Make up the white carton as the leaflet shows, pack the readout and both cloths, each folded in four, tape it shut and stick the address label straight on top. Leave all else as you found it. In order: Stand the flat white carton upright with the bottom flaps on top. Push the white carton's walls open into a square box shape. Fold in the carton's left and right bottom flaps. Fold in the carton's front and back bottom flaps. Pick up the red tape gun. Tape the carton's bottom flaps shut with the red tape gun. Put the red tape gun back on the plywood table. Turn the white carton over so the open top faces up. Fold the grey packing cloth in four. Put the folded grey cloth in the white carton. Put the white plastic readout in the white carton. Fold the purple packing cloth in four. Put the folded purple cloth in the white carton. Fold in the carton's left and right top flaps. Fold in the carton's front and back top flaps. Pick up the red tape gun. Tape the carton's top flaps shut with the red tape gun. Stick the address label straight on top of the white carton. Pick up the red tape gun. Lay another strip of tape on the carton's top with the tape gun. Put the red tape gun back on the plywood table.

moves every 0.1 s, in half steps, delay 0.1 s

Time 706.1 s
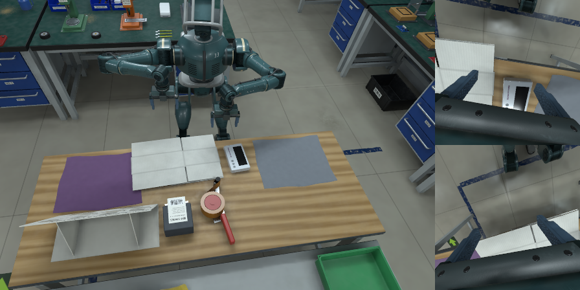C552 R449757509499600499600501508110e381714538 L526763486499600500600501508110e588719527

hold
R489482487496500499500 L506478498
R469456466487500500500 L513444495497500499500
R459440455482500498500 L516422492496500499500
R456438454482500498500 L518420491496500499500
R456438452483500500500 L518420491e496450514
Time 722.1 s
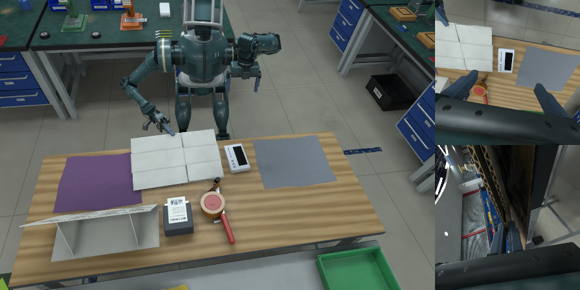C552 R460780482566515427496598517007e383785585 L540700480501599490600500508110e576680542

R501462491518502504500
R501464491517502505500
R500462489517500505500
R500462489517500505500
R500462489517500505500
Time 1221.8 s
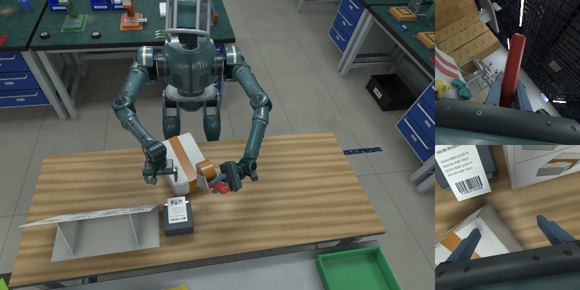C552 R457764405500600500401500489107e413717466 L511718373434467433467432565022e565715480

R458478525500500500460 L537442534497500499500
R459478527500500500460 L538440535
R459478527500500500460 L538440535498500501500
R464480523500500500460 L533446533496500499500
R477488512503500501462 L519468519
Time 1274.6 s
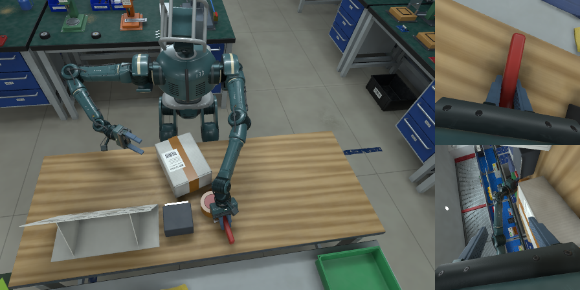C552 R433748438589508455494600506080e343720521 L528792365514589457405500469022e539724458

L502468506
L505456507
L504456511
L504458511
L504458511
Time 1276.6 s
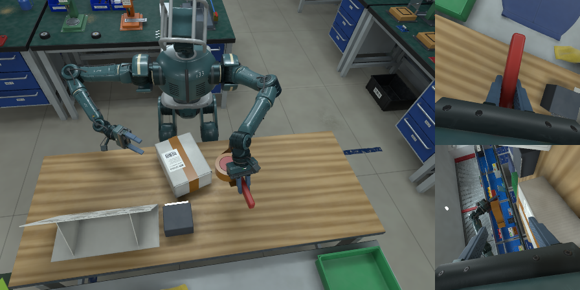C552 R433748438589508455494600506080e343720521 L541740381515589456405500469022e566686472

L499498503503500503500 B492500500
B480500500
B467500500
B455500500
B447500500
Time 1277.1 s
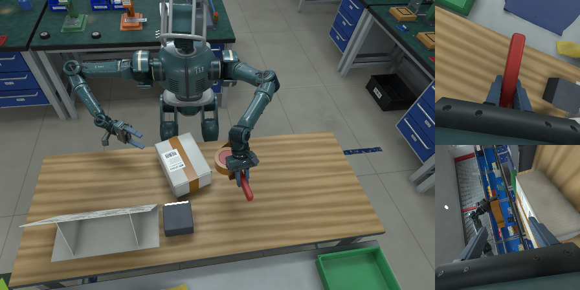C552 R432748448589508455494600506080e342720529 L541740391514589457405500469022e566687480

B442500500
B440500500
B442500500
B448500500
B456500500
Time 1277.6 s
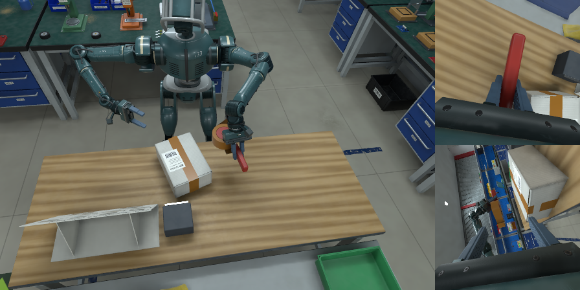C552 R429747480589508455494600506080e340720561 L538740424514589456405500469022e563687512

B466500500
B478500500
B492500500
hold
hold
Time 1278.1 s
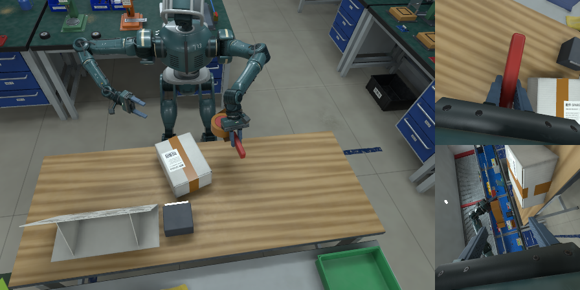C552 R428748494589508454494600506080e338720577 L537740437514589456405500469022e562687528

hold
hold
hold
hold
R501500497504498499500 L485492499499508503500
R504502494508496497500 L471488495495516504500
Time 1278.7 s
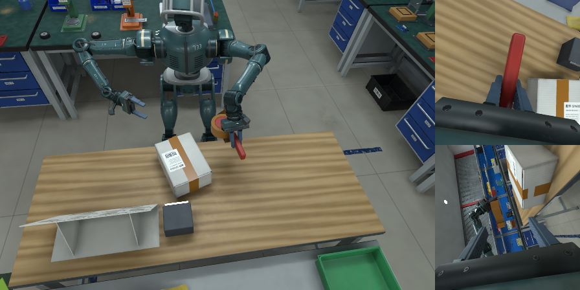C552 R428748493589508455494600506080e338720577 L537740436514589457405500469022e562687527

R506502494508496497500 L466486493493518505500
R506502494508496499500 L465486496494518506500
R506502494510496499500 L465484497494518506500
R506502494509494497500 L466486499495518504500
R506502492508494497500 L466486499495518504500
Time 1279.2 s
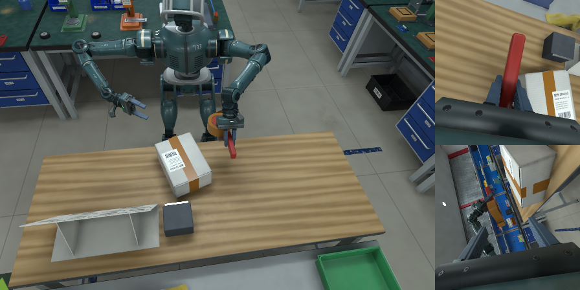C552 R430748491591510459495599514080e339720573 L528737434503586449401495485022e563687528

R504502494508496499500 L465484497493518505500
R506502494508496499500 L466484499493518505500
R506502492508496499500 L465484502493518505500
R506502494510496499500 L465484502493518505500
R506502494510496499460 L465484504493516505500
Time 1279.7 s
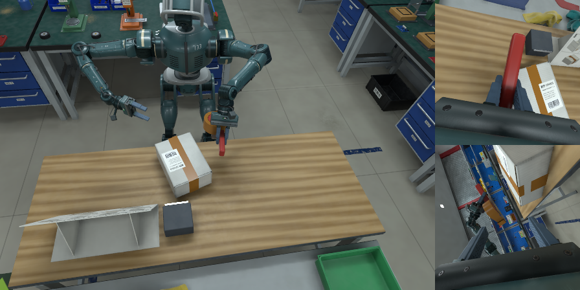C552 R431749489593512464496598522080e339720568 L519733434491581442400491503022e564687528

R504502494509496501460 L465484504492516503500
R506502494509496501460 L466484506492516503500
R506502494511496500500 L464484506493518505500
R506502492511496500500 L464482506493518505500
R507504491513496500500 L453478510489522504500
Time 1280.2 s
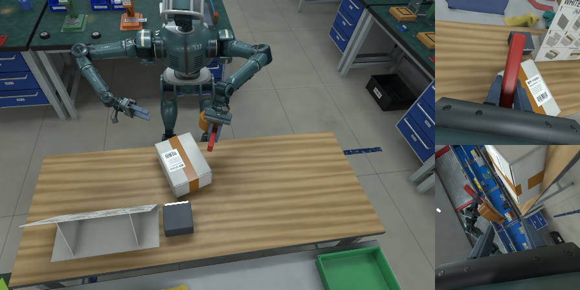C552 R433750487594515469495595531048e340720564 L509729434479575437403489520022e565687529

R511506488517496500500 L438470516485528505500e503498503
R512506485520494503500 L433470519483532506500e503500503
R512508485520494503500 L433470521481532507500
R510508486520496503500 L437472524482530509500
R510506486521496505500 L438472528484528508500
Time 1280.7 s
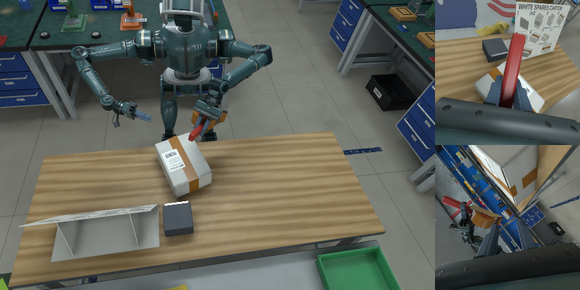C552 R436751484595522477491588546035e343719556 L493722438459563434412491547022e566688529

R510508486522496507500 L439474532484528508500
R512508485522498507500 L440476534482528509500
R511508483521498505500 L447476536482526509500
R509508484520498508500 L447478538482524509500
R509508484520500510500 L448480539482524510500
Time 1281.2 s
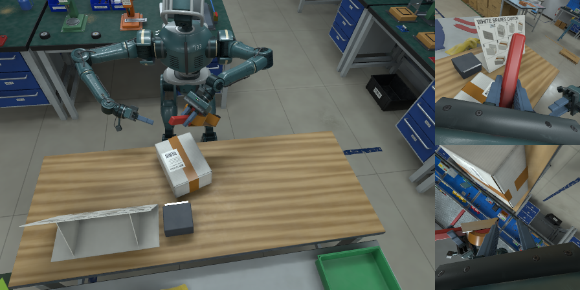C552 R439753479594531486484576563035e346716547 L476716446437546438428495569022e568692529

R509506484520502510500e516476473 L449480543484524510500
R509506484520502510500e518476473 L456482543484522510500
R509506482520502510500e522478471 L456482545483520512500e501508497
R507508483521504512500 L460484544483518512500e502506499
R507506483519506512500 L463482545483518512500
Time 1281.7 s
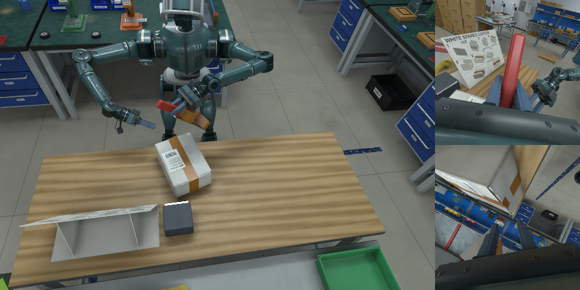C552 R441755475590542492478560577035e351711539 L463711457420528446445502583022e569695528

R507506483519506512500 L466486548486518514500
R508506480519506512500 L469488549486516515500e505546490
R507506478519508512500 L472488548486514515500e506568487
R505506479519508512500 L476488547486514515500e502574489
R506504481517510513500e521492480 L479486548487512517500e500578489
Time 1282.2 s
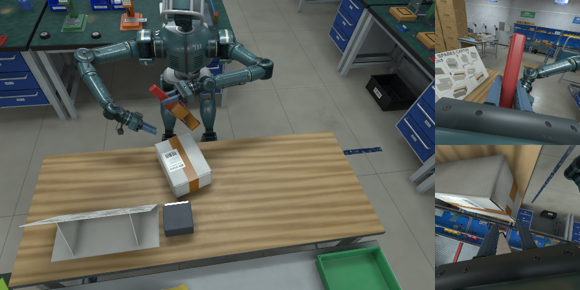C552 R443757469584554496477542588035e358705532 L453707470410509456457509590022e570706526

R506502481518512515500e508500493 L481486547487510517500e494582494
R505502479518512515500e524486479 L486486543487508517500e490584497
R507504478517512513500e530480477 L491488541490506519500e488582502
R507502476515514514500e527482480 L495486540490504520500e485582505
R503500478516516516500e526486483 L495486540490504520500e480582509
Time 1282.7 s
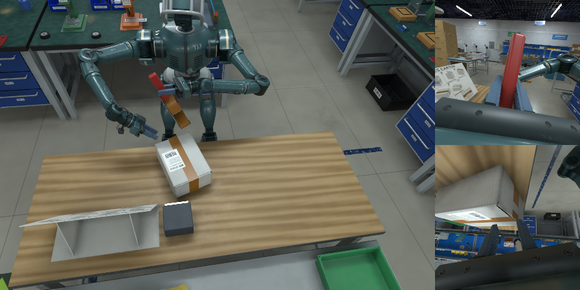C552 R445758464576565498483523596035e365701526 L449704482407488465463514592022e569729525

R503498478514516516500e524490483 L499486539490502520500
R505500477514516514500 L502488535492500520500
R505500477514518514500 L507486533492498520500e471582525
R505498477514520514500e526488484 L509486533495498521500e464584530
R505496477512520515500e525490487 L512486530495496521500e459584535
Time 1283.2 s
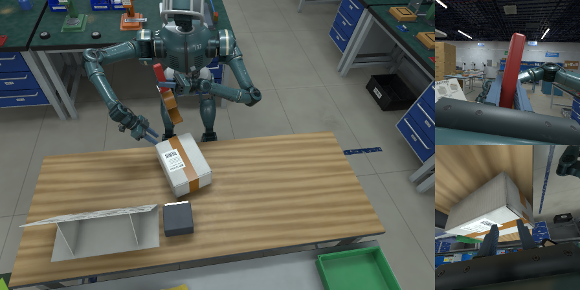C552 R446758457565576497496507600035e372697521 L449700492411468467461516591022e562753529

R503496478509520514500e525490487 L513488525496494518500e458574538
R502496487505512509500 L510492516498496511500e473544524
R501498496 Le491516510
hold
L498498501498500501500
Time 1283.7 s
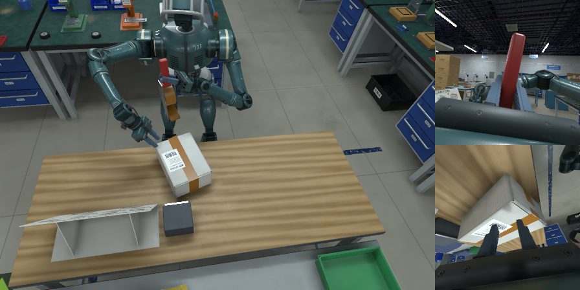C552 R447758453557582494509500600035e377695518 L452698497417456466456513589022e554768537

hold
hold
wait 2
L501498497
hold
hold
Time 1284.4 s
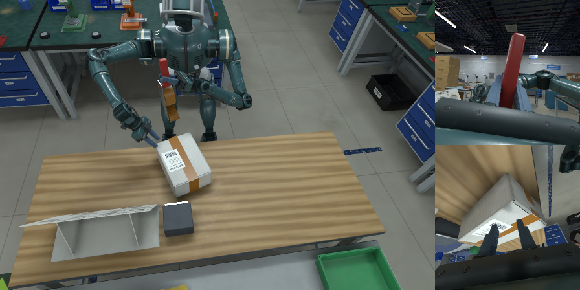C552 R447758453557582494509500600035e377695518 L452698497417455466456514589022e554768537

hold
R505506502500500500493 L491520493
R510514503 L485542486498500501500e497514510
R510518503 L483550483e499512509
R509514501 L483548483499500498500e502504506
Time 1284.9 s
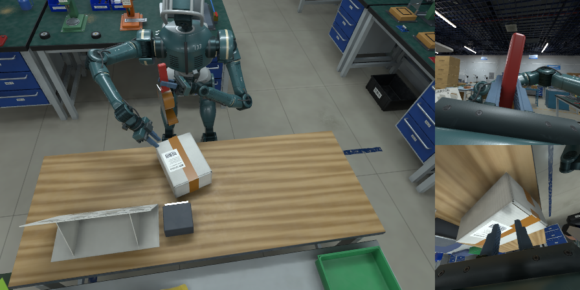C552 R448760453557582494509500600028e378696518 L450705495417455466456514589022e554769538

R511514502 L483548483e503500503
R511516502 L484548484e504500499
R507514502 L490544489497500499500e509498501
R504512501 L498540494497500499500e513496502
R506512500 L503538497e516498503
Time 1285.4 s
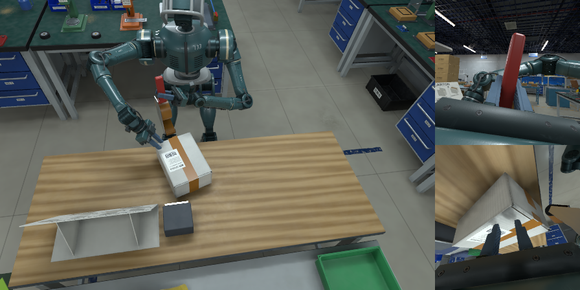C552 R451763453557582494509500600028e379697517 L446718491417455467456516588022e555770539

R506512500 L501536497499500498500e512498504
R503508501 L501526496e507496502
R500506500 L502518495e506496500
R500504500 L502514495e504498501
R500504500 L502512495498500501500e504498499
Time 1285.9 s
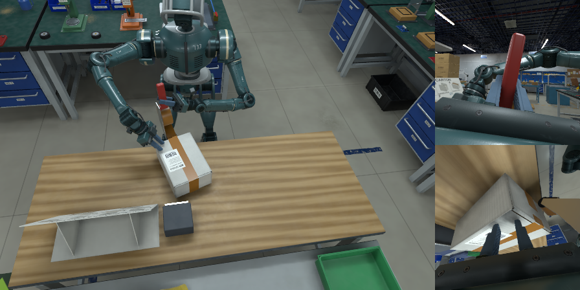C552 R452766454557582494509500600029e380699516 L447726489416456467457517588022e558769540

R500506500 L502512495e504498499
R500508500 L502512493e502498499
L501508496
hold
hold
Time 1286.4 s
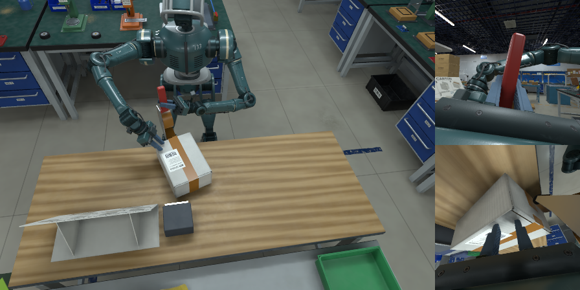C552 R452766454557582494509500600028e380699516 L448729488416455468456518588022e559768539

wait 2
Le509484488
Le514470480
Le515466478
Le515462478
Le515456476
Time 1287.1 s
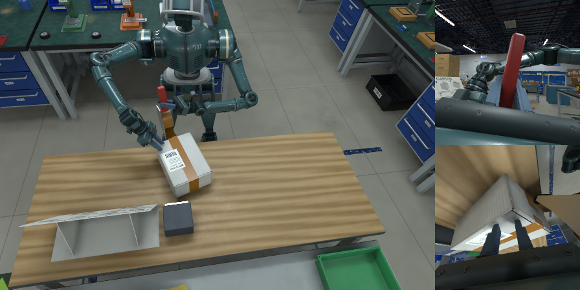C552 R452766454557582494509500600028e380699516 L448729488417455468457518588022e562763536

Le514450474
Le511444471
Le508438470
Le505436471
Le500446477
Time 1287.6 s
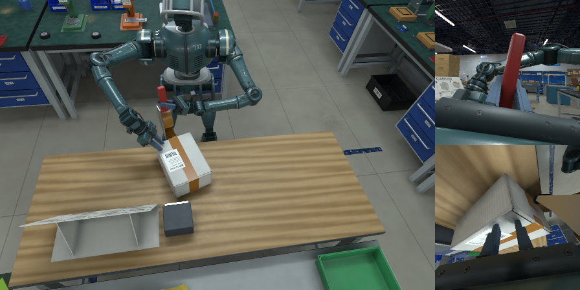C552 R452766454557582494509500600028e380699516 L448729489417455468457518588022e565749529

hold
L499500498
hold
hold
L502500493
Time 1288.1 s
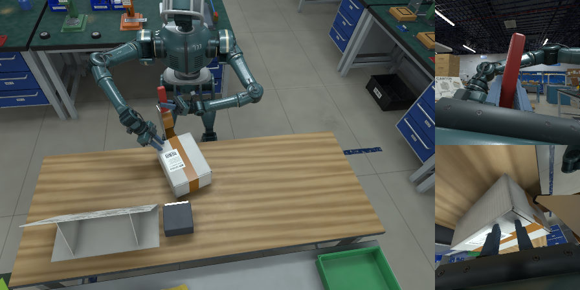C552 R452766454557582494509500600028e380699516 L448729488417455468457518588022e565742526

L504500488
L506500487
L505502485
L505502485
L506500487
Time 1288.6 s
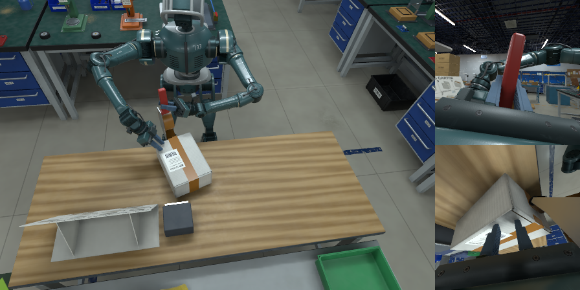C552 R452766453557582494509500600028e380699516 L449730485417455468457517589022e565741526

L505500490
hold
hold
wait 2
L503494497
L502492495
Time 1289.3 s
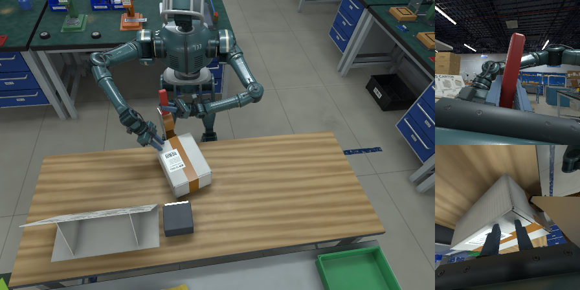C552 R452766453557582494509501600028e380699516 L449730484417455467457515589022e565741526

L502490495
L502488495
L501486496
L501484497
L501484497
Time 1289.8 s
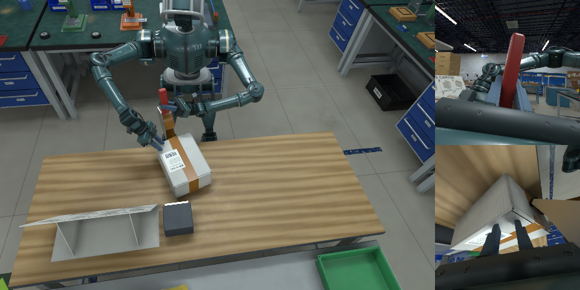C552 R452766453557582494509501600028e380699516 L450727484417455467457515589022e565740526

L501482497
L501482497
L501484497
L501484497
L501484497e505478496
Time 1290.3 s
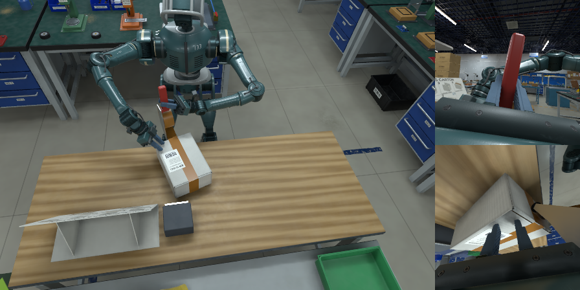C552 R452766453557582494509501600028e380699516 L450724484417455467457515589022e566739525

L501482497e505478496
L501484497e501488497
L501490497
hold
hold
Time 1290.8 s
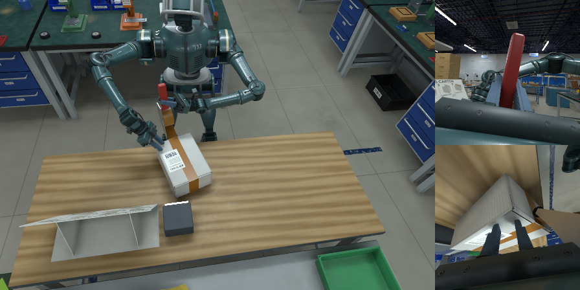C552 R452766453557582494509501600028e380699516 L450721484417455467457515589022e566737525

L501490497
L499486498
L500484500
L500484500
L500486500
L500488500
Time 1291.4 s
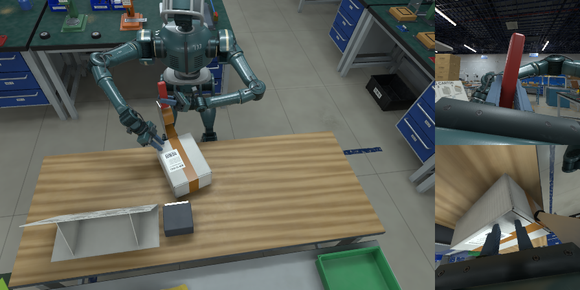C552 R452766453557582494509501600028e380699516 L450718484417455467457515589022e566736525

L498488501492500496500
L498488501
L500488500492500496500
L501490497493500498500
L501494497493500498500
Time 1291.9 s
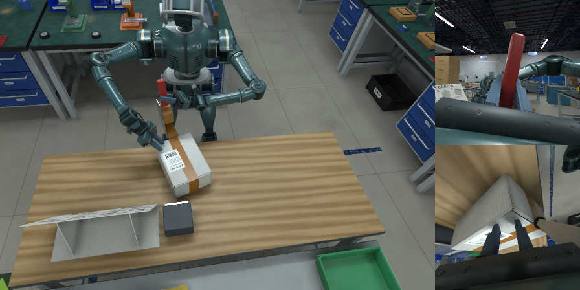C552 R452766453557582494509501600028e380699516 L449715485416456469457519588022e567734525

L501500497492500496500
hold
L499502498
L497500499500500500500
hold
